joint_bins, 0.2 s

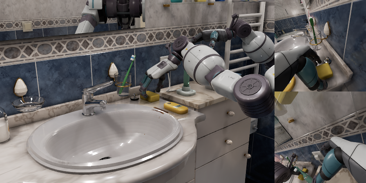R joints 18 37 16 141 36 -64 83, 604 -298 1078, 56 67 -49, 78 -62 5, 119, tips 21 -14 152, 30 130 154, 6 130 155. L joints 79 11 -60 89 11 -98 105, 832 -79 905, 24 -25 -94, -71 -71 0, 68, tips 22 -14 153, 30 -102 155, 6 -102 154. Torso joints 464. Camera 724 1260 1312, 12 -95 -29, -99 -12 -2

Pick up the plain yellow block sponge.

128 128 128 128 128 128 128 255 128 128 128 128 128 128 128 128 128 128 127 127 126 127 130 129 106 128 123 128 128 134 128 128 134 128 128
